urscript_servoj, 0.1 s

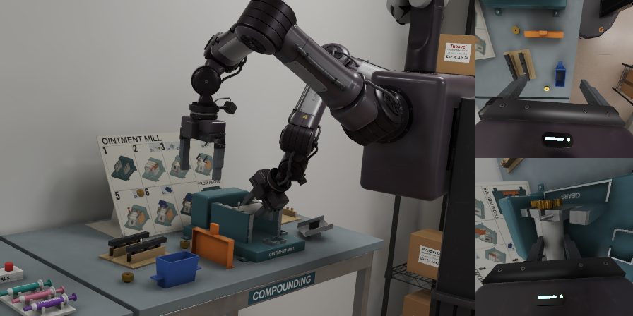R joints 110 -5 -129 108 -69 -28 125, 491 -25 95, 65 -14 -74, -73 15 -67, 39. L joints 143 46 -138 110 -73 30 -142, 458 272 252, 0 -1 -100, -96 27 0, 110. Torso joints 804. Base. Camera -428 1528 549, 52 -84 -17, -84 -54 8
servoj([1.9168, -0.0878, -2.2461, 1.8804, -1.2056, -0.4919, 2.1791]) # right
rq_move(164) # right
servoj([2.4992, 0.8049, -2.4155, 1.9209, -1.2710, 0.5221, -2.4792]) # left
rq_move(0) # left
set_torso([0.804])
set_base([0.000, 0.000, 0.0000])

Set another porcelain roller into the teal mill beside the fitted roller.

servoj([1.9029, -0.0952, -2.2523, 1.8723, -1.2057, -0.5024, 2.1846]) # right
rq_move(174) # right
servoj([2.4996, 0.8057, -2.4156, 1.9219, -1.2711, 0.5216, -2.4790]) # left
set_base([0.000, 0.000, 0.0001])
